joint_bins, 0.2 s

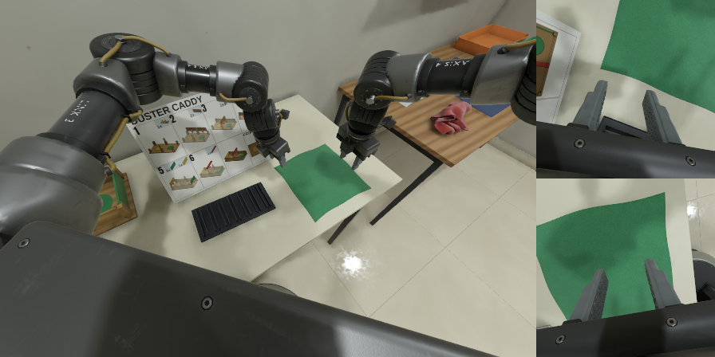R joints 105 7 -121 83 -67 11 31, 591 -129 123, 9 -10 -99, -71 -70 0, 44. L joints 92 22 -102 100 -64 -8 -49, 556 100 98, 19 -20 -96, -58 -81 6, 43. Torso joints 779. Head 15 55. Camera 120 18 614, 56 15 -82, 26 -97 0

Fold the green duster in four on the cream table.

130 128 128 129 128 129 128 103 130 128 128 129 127 130 129 100 116 128 128
